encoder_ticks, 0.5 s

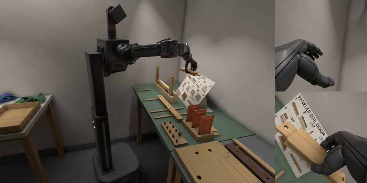R joints 115 70 -117 107 -108 55 -137, 548 -333 345, 0 0 -100, 100 2 0, 36, tips 13 14 104, 18 63 105, 4 63 105, -10 64 102, -23 61 92. L joints -3 32 -15 137 127 45 -64, 500 219 415, 95 -29 -12, -29 -66 -69, 62, tips 13 -2 104, 18 -77 105, 3 -77 106, -11 -78 102, -23 -78 91. Torso joints 924. Base. Camera -327 -1109 640, 44 81 -39, 88 -48 0
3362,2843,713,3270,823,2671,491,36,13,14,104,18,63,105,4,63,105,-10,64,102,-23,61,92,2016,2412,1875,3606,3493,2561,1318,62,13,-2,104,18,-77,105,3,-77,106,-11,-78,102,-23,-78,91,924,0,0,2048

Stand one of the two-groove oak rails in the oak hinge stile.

3342,2856,732,3296,892,2645,564,21,15,49,92,17,44,100,4,52,102,-11,58,101,-23,60,92,2015,2412,1876,3607,3493,2560,1319,62,13,-2,104,18,-77,105,3,-77,105,-11,-78,102,-23,-79,91,924,0,0,2048
